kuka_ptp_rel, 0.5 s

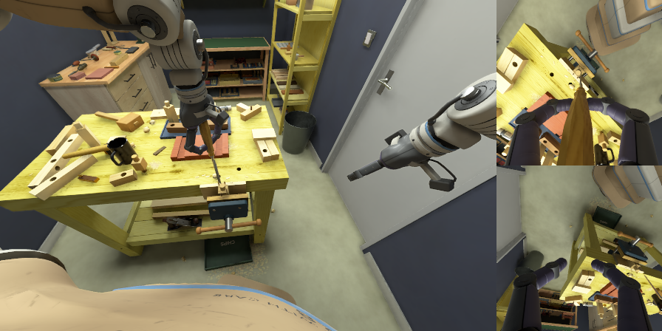R joints 118 37 -102 112 -70 10 38, 429 -191 1123, 26 21 -94, -64 77 -1, 38, tips 0 -27 146, 0 27 146. L joints 131 25 -116 104 -72 30 147, 400 213 1146, 7 -2 -100, -94 32 -8, 13, tips 0 16 129, 0 -14 130. Torso joints 585. Base. Head 15 48. Camera 94 20 1453, 64 17 -74, 26 -97 0

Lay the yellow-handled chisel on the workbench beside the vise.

R: PTP_REL {A1 0.76, A2 -4.27, A3 -0.73, A4 -7.32, A5 1.73, A6 6.91, A7 -15.83}
R: GRIP(39.8)
R: SET_thumb({thumb_x 0.0, thumb_y -4.0, thumb_z 0.7})
R: SET_index({index_x 0.0, index_y 7.7, index_z 1.7})
L: PTP_REL {A1 3.40, A2 -2.04, A3 -7.11, A4 -3.21, A5 7.87, A6 7.06, A7 -56.40}
L: GRIP(0.4)
SET_torso({t1 -1.0})
